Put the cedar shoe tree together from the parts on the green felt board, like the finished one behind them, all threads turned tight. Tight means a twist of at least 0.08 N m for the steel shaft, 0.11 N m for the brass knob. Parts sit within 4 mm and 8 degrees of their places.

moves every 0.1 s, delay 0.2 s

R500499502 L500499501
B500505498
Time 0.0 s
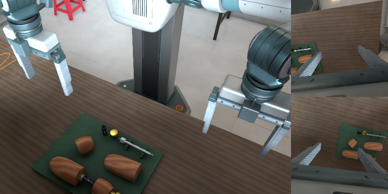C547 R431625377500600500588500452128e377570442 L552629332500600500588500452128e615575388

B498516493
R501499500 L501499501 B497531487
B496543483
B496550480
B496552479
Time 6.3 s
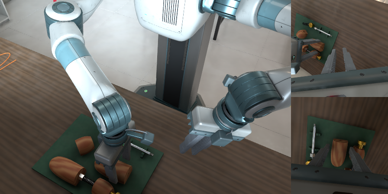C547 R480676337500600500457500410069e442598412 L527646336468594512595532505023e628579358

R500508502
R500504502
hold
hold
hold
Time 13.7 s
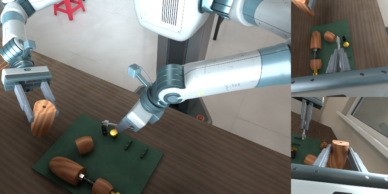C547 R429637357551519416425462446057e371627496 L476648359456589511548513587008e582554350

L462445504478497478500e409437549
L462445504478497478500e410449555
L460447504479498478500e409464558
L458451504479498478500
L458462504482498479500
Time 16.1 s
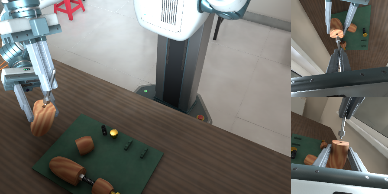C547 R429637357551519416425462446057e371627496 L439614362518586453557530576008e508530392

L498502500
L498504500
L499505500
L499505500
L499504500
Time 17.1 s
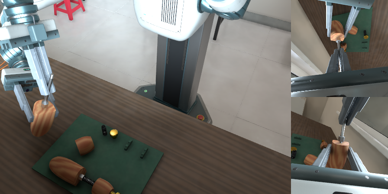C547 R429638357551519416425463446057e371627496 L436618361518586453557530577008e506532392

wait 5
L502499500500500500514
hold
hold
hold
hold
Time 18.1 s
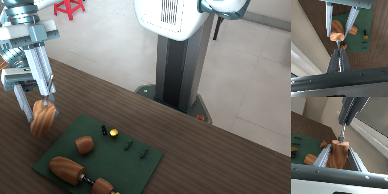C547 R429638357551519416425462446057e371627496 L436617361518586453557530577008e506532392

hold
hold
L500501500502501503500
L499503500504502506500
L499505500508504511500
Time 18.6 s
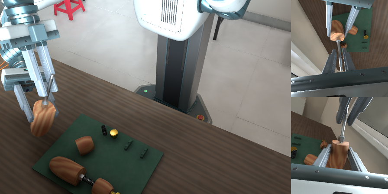C547 R429638357551519416425462446057e371628496 L436618361517587453557530576022e507532392

L498507500511506515500
L497509500514507519500
L496509501515508520500
L496509501515508521500
L496508501515508521500
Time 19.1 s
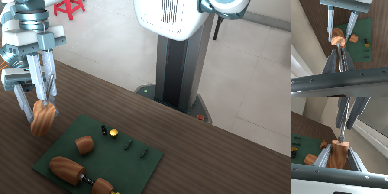C547 R429638357551519416425462446057e371628496 L435621361493594468557530577022e521532378

L496507502515508520500e544523460
L497506501514507519500e539525464
L498504501511506515500
L499502501507504510493
L500501501504503505500
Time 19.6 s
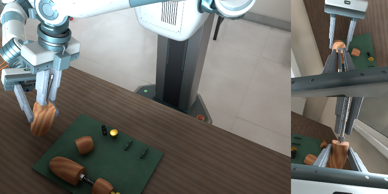C547 R429638357551519416425462446057e371628496 L432625361463593491557530577022e540541362

L500499502499508502485
L501499501489526499500
L501499501479546498500e501516491
L501500501473560497500
L501499500471565496500e501519490
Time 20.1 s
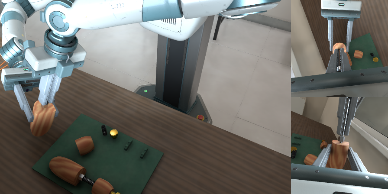C547 R429638357551519416425462446057e371627496 L432625362459591494575537555008e543545358

L501499501471565496500
L501499501471564496500e499516492
L502500501472563496500
L502499501472563496500e499515493
L502500501472563496500
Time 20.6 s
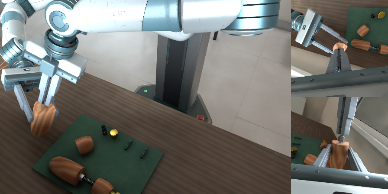C547 R429638357551519416425463446057e371628496 L432625361458591494581534452008e544552354

L501499501471563496500e498513495
L501500501471563496500
L501499501471563496500e497511496
L502499500472562496500
L502500500472562496500
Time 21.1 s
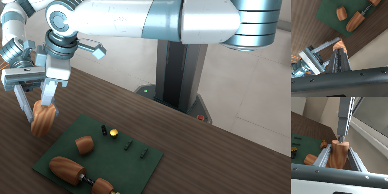C547 R429638357551519416425463446057e371628496 L432625362458591495503496400008e544558352

L502500500471562496500e497510497
L501500500471563496500
L501499501471563496500
L501499501471563496500e497509498
L502499500471563496500
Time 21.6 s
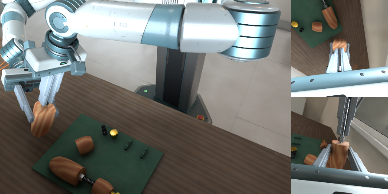C547 R429638357551519416425462446057e371628496 L432625362458591496422462450008e544562350

L502499500471563496500e497506499
L501499500471562497500
L501499500471562497500e497505499
L501499500471563497500
L501499500471563497500
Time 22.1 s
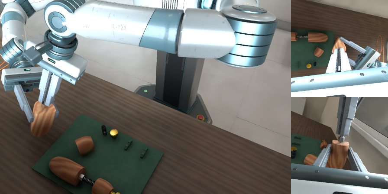C547 R429638357551519416425462446057e371628496 L432625362459591496421467551008e544565349

L501499500472562497500e498508498
L502499500474556497500
L501499500478547498500
L501499501486530499500
L501499501493515500500
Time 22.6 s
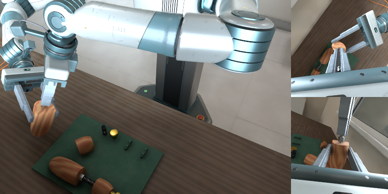C547 R429638357551519416425462446057e371627496 L432625361459591495493502600008e543567349

hold
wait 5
L500499501
hold
hold
L500499501509478502519e499498501
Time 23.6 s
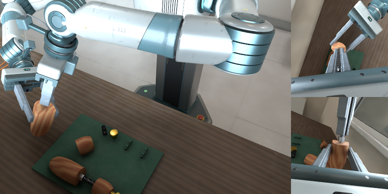C547 R429638357551519416425462446057e371628496 L432625361459591495506508599008e543568348

L500500501519457503500
L501500501526442504500e498495502
L501500500527439504500
L501500500528438504500
L501501501528438504500e497496502
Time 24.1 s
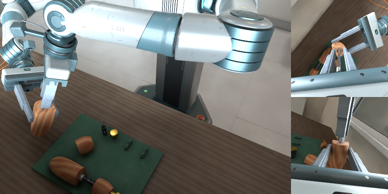C547 R429638357551519416425462446057e371628496 L432626362459591495458486589027e543566349

L501501500528437504500
L500500500527437504500
L500500501527437504500e497496502
L500500501528438504500
L501500501528438504500e498494503
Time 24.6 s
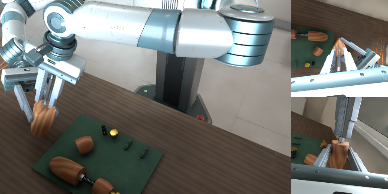C547 R429638357551519416425462446057e371628496 L431626362459591494409460506027e543564350

L501501500528438504500
L501501500528438504500
L501500500528437504500e498493503
L501500500528437504500
L501500501528438504500
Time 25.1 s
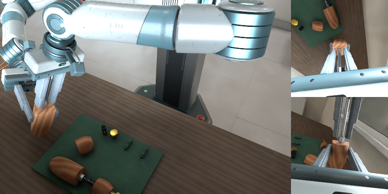C547 R429638357551519416425462446057e371628496 L431627362459591495451474417027e543561351

L501501501528438504500e497495503
L501501500528438504500
L500500500528438504500e497492504
L501500501528438504500
L501500501528438504500e496491505
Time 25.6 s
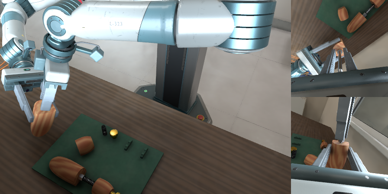C547 R429638357551519416425462446057e371628496 L431628361459591495543514411027e542557352

L501500501528437504500
L500500501528437504500e496490506
L500501500529437504500
L500500500529437504500e496488507
L501500500527441504500
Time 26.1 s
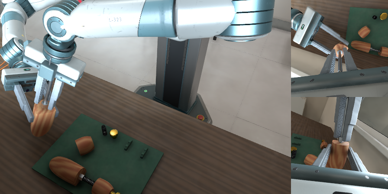C547 R429638357551519416425462446057e371628496 L430628362459591495591541495027e542552355

L501500501523449503500
L501500501515467502500
L501500501506486501473
L502499500492515499500
L502499500481541498500e500510495
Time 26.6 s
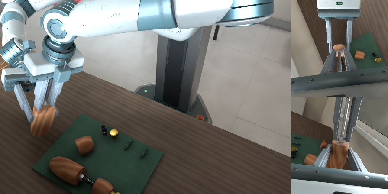C547 R429638357551519416425462446057e371628496 L430629362459591495564532570027e541548357

L502499500473558497500
L501499500471563496500
L501499500470564496500e500516492
L501499500470565496500
L501499500470565496500e500513494
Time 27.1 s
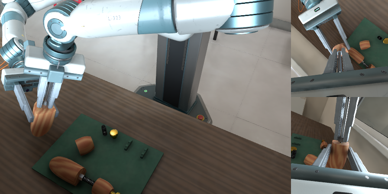C547 R429638357551519416425462446057e371628496 L430629362459591494591541503016e541553355

L501498500470565497500
L501498500470564497500e500512495
L501498500471563497500
L501499501471562497500e499510496
L500499501471561497500
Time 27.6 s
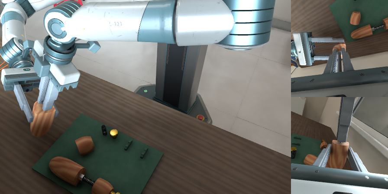C547 R429637357551519416424462446057e371628496 L430629361458591494546516413016e542558352

L500498501471561497500
L500498501472562497500e499510497
L501498501472562497500
L501498501472562497500
L501498502472562497500e499509497
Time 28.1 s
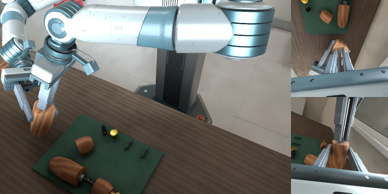C547 R429638357551519416425462446057e371628496 L430629361458591495455475414016e542562351

L501499502472562497500
L501499502472562497500
L501499502472562497500e499510497
L501499501472562497500
L501499501472562497500e499507498
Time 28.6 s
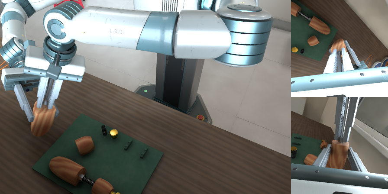C547 R429638358551519416425462446057e371628496 L430629361459591495409459501016e542565349

L501499502473562497500
L501499502472562497500e498505499
L502499502473561497500
L502498501475556497500
L502499501479547497500
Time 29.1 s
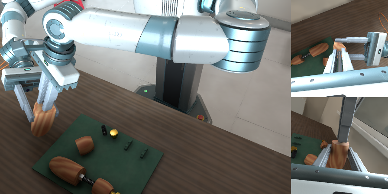C547 R429638358551519416425462446057e371627496 L430629361459591495453483587016e542567349

L502499501487530498500
L502499501494515499500e499501500
hold
hold
hold
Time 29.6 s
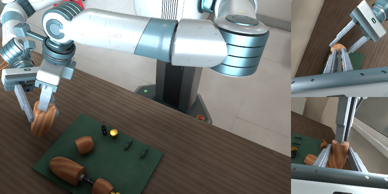C547 R429638357551519416425462446057e371627496 L430629361459591495504507600016e542568349

L502499501510479502511
L502499501519458503500
L502499501526443503500e499497501
R502498500 L501499501527439503500
L501499501527439503500
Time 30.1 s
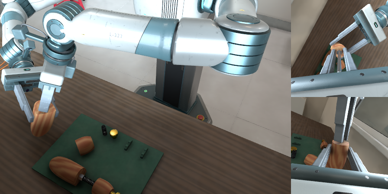C547 R429638357551519416425462446057e371628496 L430629362458591496475493596027e542568349

L502499501527439504500e499495502
L502499500527439504500
L502499500527438504500
L501499500528439503500e498496502
L501499501528439503500
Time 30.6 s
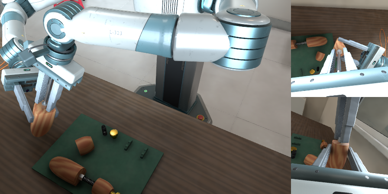C547 R429638357551519416425462446057e371628496 L430629361459591495412462527027e542565349

L502498500527439503500e498493503
L502499501527439503500
L502499501527439504500e498493503
L502499501527439504500
L502499500527439504500
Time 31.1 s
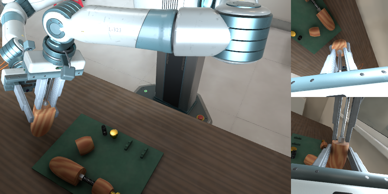C547 R429638357551519416425462446057e371628496 L430629362459591495435467432027e542562351

L502498500528439503500e497494503
L501499501528439503500
L501499501528438503500e497492504
L501499501527439504500
L502499501527439504500e498491504
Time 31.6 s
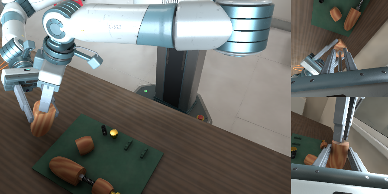C547 R429638357551519416425462446057e371628496 L430629362460591495521504402027e542558352

L502499501527439504500
L502499501528439503500e497489506
L501499501528439504500
L501499500527440503500
L501499500524445503500
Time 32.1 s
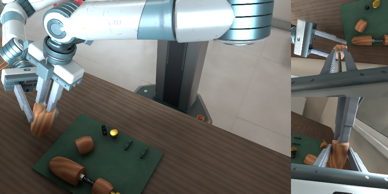C547 R429638357551519416425462446057e371628496 L431629362460591496587537468027e542553354

L502498500521453503500e497491505
L502499501513470502500
L502498501504490501473
L501499501492518499500
L501499500482541498500
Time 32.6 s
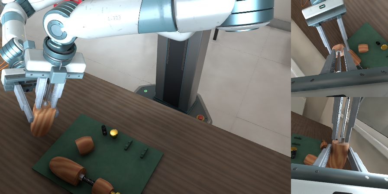C547 R429638357551519416425462446057e371628496 L431629362459591495582539542027e541549357

L501500500475555497500e499515493
L502499500473559497500
L502499500472560496500e499512495
L502499501472560496500
L501499500472561496500e498511496
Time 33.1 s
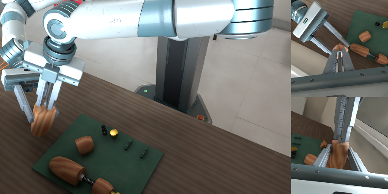C547 R429638357551519416425462446057e371628496 L431629362459591495588538471018e542554354

L501500500472561496500
L501499500472561496500
L501499501472560496500e499510496
L501499501472561497500
L501499501472561497500e499508497
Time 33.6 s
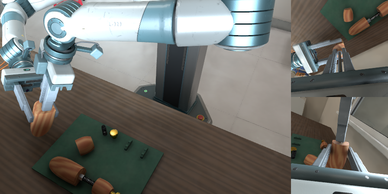C547 R429638357551519416424463446057e371628496 L431629361459591494525505403018e542559352

L501499502472561496500
L501499502472561496500
L501499502473561496500e500511496
L501499502473561497500
L501499502473561497500e501508497
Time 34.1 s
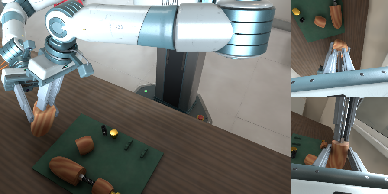C547 R429638358551519416425462446057e371628496 L431629361458591493438466429018e543562350

L501500502473561497500
L501499503473561496500
L501499503473561496500e499510497
L502499503473561497500
L502500503473561497500e499507498
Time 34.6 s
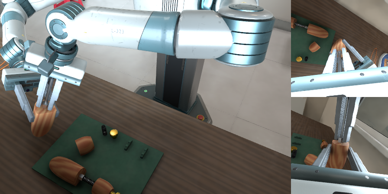C547 R429638358551519416425462446057e371628496 L430629361458590494411460523018e543565349

L502500502473561497500
L502500502473560496500
L502500502476555497500e499508498
L503500502479547497500
L503500502487531498500
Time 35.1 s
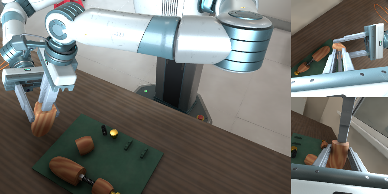C547 R429638357551519416425462446057e371628496 L430629361458590495470491595018e543568349

hold
hold
hold
hold
L501499501500500500500
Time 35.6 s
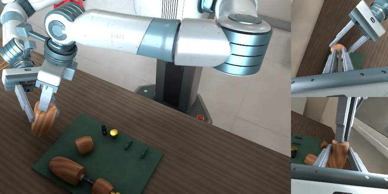C547 R429638357551519416425462446057e371628496 L430629361458591496504507600018e543568348

hold
hold
hold
L501499501500500500500
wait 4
L503500501510479501510
L504501502519459502509
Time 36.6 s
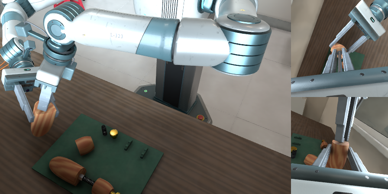C547 R429638357551519416425462446057e371628496 L430629361458591496505507600018e542568349

L504500502526445503500e499497501
L502500501528441503500e501496501
L502499501528440503500
L501499500528439503500
L501499500528439503500e498495502
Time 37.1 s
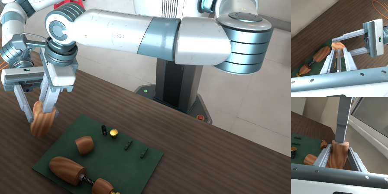C547 R429638357551519416425462446057e371628496 L431630362458591496443477579027e543567349

L501499500528439503500
L502498501528439503500
L502499501528439503500e498495502
L502499501528439503500
L501499501528439503500e498493503
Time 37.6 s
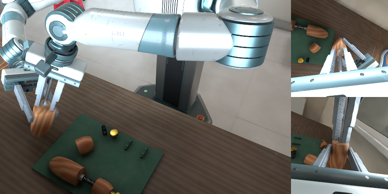C547 R429638357551519416425462446057e371628496 L431630362458591496410458488027e543564349

L501499501528439503500
L502499501528439503500e498493503
L502499500528439503500
L502499500528440503500e498492504
L502500501528440503500
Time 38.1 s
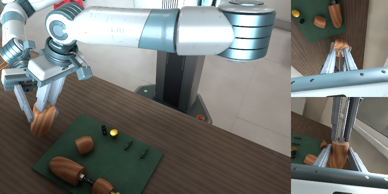C547 R429638357551519416425462446057e371628496 L431630362458591496465479409027e543561351

L501499501528439503500
L501499501528439503500e498492504
L501498500528439503500
L502499500528439503500e498490505
L502499501528439503500
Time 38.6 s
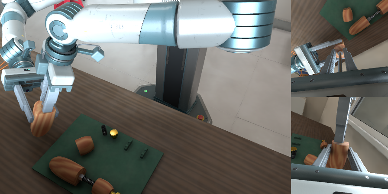C547 R429638357551519416425462446057e371628496 L431630362458591496553520418027e543556353

L502499501528439503500e498489505
L501499501528440504500
L501499501526445503500e498489506
L502499501522453503500
L502499500514469502500
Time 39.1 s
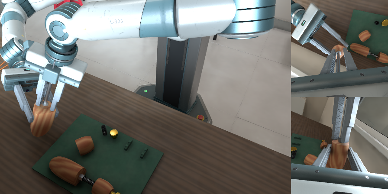C547 R429638357551519416425462446057e371628496 L431630362458591496591542506027e542551355

L502499500505487501473
L502499501493514499500
L502499501482538497500
L503501501475554496500e498515493
L503501501472560495500
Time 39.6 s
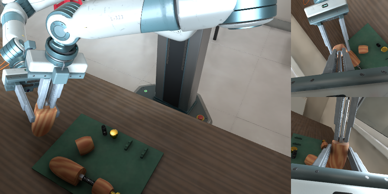C547 R430638357551519416425462446057e371628496 L431629362458591495585541532018e542550356

L503500501472562495500
L503500501472562495500e498514494
L503500501471562495500
L502500501471562496500
L502501501471561495500e498511496
